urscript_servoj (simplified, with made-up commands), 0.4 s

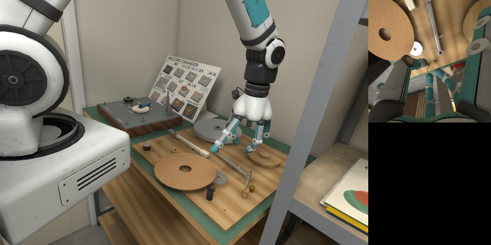R joints 32 24 114 0 42 67, 468 -252 142, 0 0 -100, -15 -99 0, 26, tips 0 -21 147, 113 -37 129, 12 17 147, -12 17 147, -112 -36 130. Torso joints 755. Base. Camera -91 -349 436, 81 43 -41, 50 -86 8
servoj([0.5574, 0.4213, 1.9871, 0.0066, 0.7350, 1.1623])
rq_move(213)
set_thumb([0.000, -0.021, 0.147])
set_index([0.113, -0.037, 0.129])
set_middle([0.012, 0.017, 0.147])
set_ring([-0.012, 0.017, 0.147])
set_little([-0.112, -0.036, 0.130])
set_torso([0.755])
set_base([0.000, 0.000, 0.0000])

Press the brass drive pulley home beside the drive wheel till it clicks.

servoj([0.6562, 0.5638, 1.9415, -0.0017, 0.6373, 1.1540])
rq_move(212)
set_thumb([0.000, -0.022, 0.147])
set_little([-0.113, -0.037, 0.129])
